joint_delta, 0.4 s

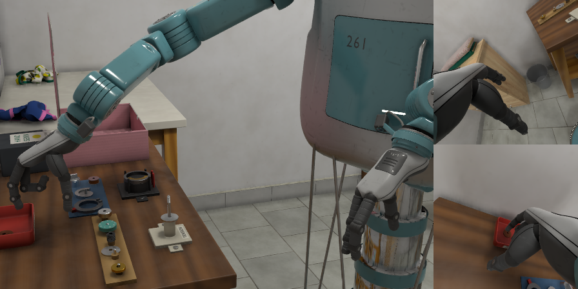R joints 56 44 -68 74 28 -60 90, 601 -359 883, 14 15 -98, 72 -70 0, 52, tips 15 -1 124, 15 88 123, 6 44 74. L joints -4 25 -47 141 -19 -92 49, 280 119 899, 0 0 -100, -100 0 0, 96, tips 15 12 123, 21 -106 124, 4 -106 125. Torso joints 382. Camera 952 517 1306, -62 -71 -33, -75 66 0

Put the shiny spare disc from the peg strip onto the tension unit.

R493519433660476478447478t501516482i501490485m500500500 L501499500501500498499500
